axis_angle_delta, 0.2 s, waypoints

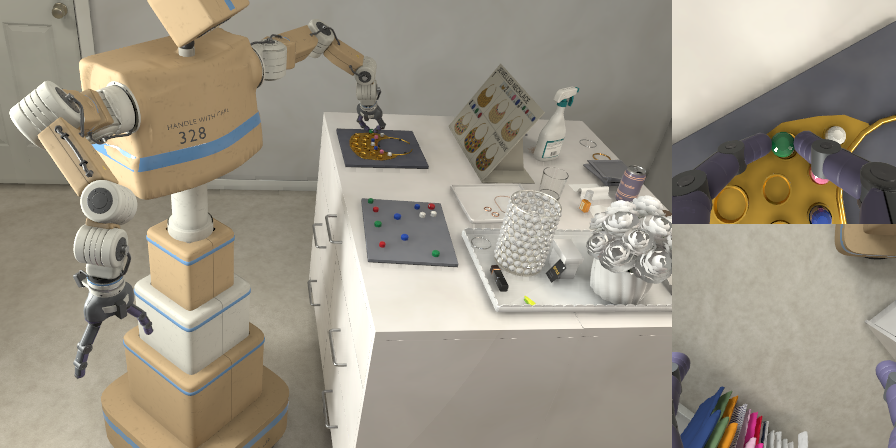R 405 -524 177, 0 0 -100, 0 100 0, 126, tips 0 -74 146, 0 74 147. L 35 832 39, -16 52 -84, 96 29 0, 15, tips 0 15 146, 0 -16 147. Base. Camera 1188 -994 1071, -47 68 -56, 78 62 9

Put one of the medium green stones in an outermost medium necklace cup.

right position: 0.0 0.0 0.0; rotation: 0.96 0.27 0.02 0.1
left position: 0.1 0.0 -0.2; gripper: 0.0; thumb: 0.0 -0.3 -0.1; index: 0.0 0.3 -0.1
base: 0.0 0.0 0.0
